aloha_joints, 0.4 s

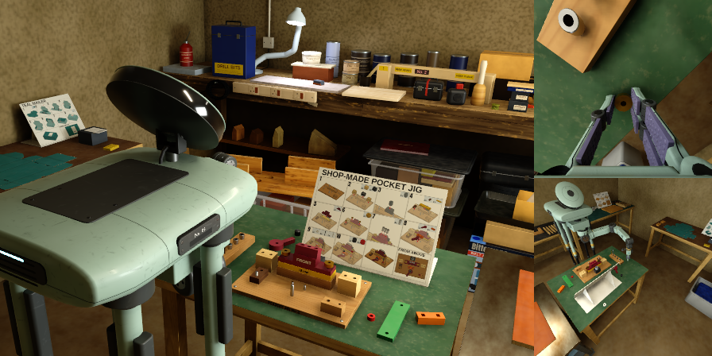R joints -72 100 89 89 80 91 123, 726 251 862, 0 0 -100, -63 77 0, 25. Torso joints 618. Base. Camera -629 -658 1691, 82 45 -36, 49 -87 2
[-1.250, 1.739, 1.560, 1.552, 1.405, 1.580, 2.151, 0.21, 0.618, 0.000, 0.000, 0.000]

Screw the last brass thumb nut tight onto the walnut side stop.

[-1.259, 1.811, 1.504, 1.556, 1.334, 1.634, 1.988, 0.00, 0.618, 0.000, 0.000, 0.000]
